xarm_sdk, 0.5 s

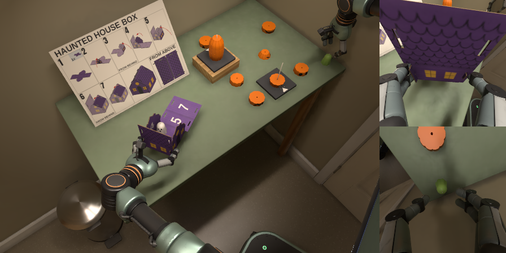R 304 -748 82, -3 -14 -99, 74 -67 7, 49, tips 0 -34 146, 12 33 147, -12 33 147. L 605 -50 109, 12 -84 -53, -98 -18 6, 93, tips 0 52 146, 12 -58 147, -12 -58 147. Base. Camera 274 220 931, 31 -40 -86, -84 -55 -4
right.set_servo_cartesian([304.5, -748.1, 81.8, 176.0, 7.3, 47.3])
right.set_gripper_position(332)
right.move_thumb(0.0, -33.7, 145.5)
right.move_index(11.5, 32.6, 146.7)
right.move_middle(-11.5, 32.7, 146.5)
left.set_servo_cartesian([605.0, -50.0, 108.6, 174.0, -58.0, -74.7])
left.set_gripper_position(629)
left.move_thumb(0.0, 52.3, 146.5)
left.move_index(11.5, -58.0, 147.4)
left.move_middle(-11.5, -58.3, 146.7)
base.move(0.0, 0.0, 0.0)

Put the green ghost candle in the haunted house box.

right.set_servo_cartesian([303.8, -751.6, 27.3, 176.5, 6.5, 45.2])
right.set_gripper_position(209)
right.move_thumb(0.0, -24.0, 145.6)
right.move_index(11.5, 22.9, 146.7)
right.move_middle(-11.5, 23.1, 146.6)
left.set_servo_cartesian([605.6, -50.5, 108.1, 174.0, -58.0, -74.7])
left.set_gripper_position(528)
left.move_thumb(0.0, 34.8, 146.1)
left.move_index(11.5, -49.9, 148.5)
left.move_middle(-11.5, -39.1, 147.4)
base.move(-0.1, 0.0, 0.0)
